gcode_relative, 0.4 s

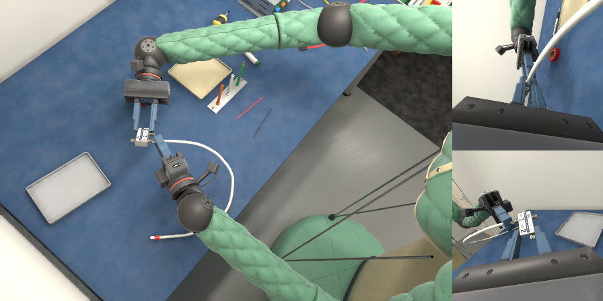R 781 219 136, -52 84 -16, 85 52 -7, 29. L 723 234 151, 86 -49 -13, -12 4 -99, 10. Camera 457 593 1112, 11 -41 -90, -83 -54 14

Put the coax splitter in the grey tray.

T1 G91 G1 X0.2 Y0.3 Z-0.1 A0.0 B0.0 C0.0 S0.0
T2 G91 G1 X0.3 Y0.4 Z-0.6 A0.1 B-0.1 C-0.1 S22.2
